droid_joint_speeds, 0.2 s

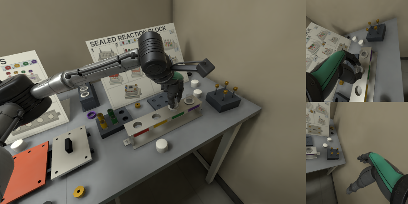R joints 116 48 -61 103 -102 101 -134, 530 -169 306, 0 1 -100, 100 9 0, 96, tips 15 -12 123, 21 106 124, 4 106 125, -13 107 122, -28 104 102. L joints 95 53 -72 122 59 -87 64, 519 133 99, -3 1 -100, -100 3 3, 20, tips 15 -29 124, 24 -63 125, 6 -65 125, -11 -43 56, -22 -42 51. Torso joints 160. Base. Head 24 27. Camera 188 37 389, 68 36 -64, 40 -91 -10

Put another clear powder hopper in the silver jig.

[0.00, 0.00, 0.00, 0.00, 0.00, 0.00, 0.00, 0.00, 0.000, 0.000, 0.000, 0.000, 0.000, 0.000, 0.000, 0.000, 0.000, 0.000, 0.000, 0.000, 0.000, 0.000, 0.000, -0.05, 0.02, -0.02, 0.02, -0.05, 0.04, 0.01, 0.95, 0.000, 0.000, 0.000, 0.000, 0.000, 0.000, 0.000, 0.000, 0.000, 0.000, 0.000, 0.000, 0.000, 0.000, 0.000, 0.000, 0.000, 0.000, 0.00, 0.00, 0.00]
